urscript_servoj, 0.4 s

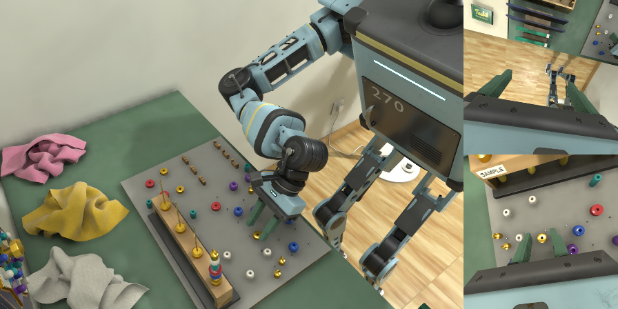R joints 89 17 -77 107 34 -97 -101, 518 -22 47, 51 0 -86, 0 -100 1, 37. L joints 24 128 29 119 134 -89 40, 356 325 352, 0 0 -100, 0 -100 0, 110. Torso joints 399. Base. Camera 821 311 743, -40 -57 -72, -82 57 0
servoj([1.5482, 0.2956, -1.3436, 1.8670, 0.5893, -1.6916, -1.7615]) # right
rq_move(170) # right
servoj([0.4111, 2.2360, 0.5007, 2.0731, 2.3378, -1.5535, 0.6914]) # left
rq_move(0) # left
set_torso([0.399])
set_base([0.000, 0.000, 0.0000])

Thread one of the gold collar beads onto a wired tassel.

servoj([1.5175, 0.2960, -1.3727, 1.8419, 0.5508, -1.6487, -1.7541]) # right
servoj([0.4092, 2.2364, 0.5007, 2.0715, 2.3374, -1.5532, 0.6903]) # left
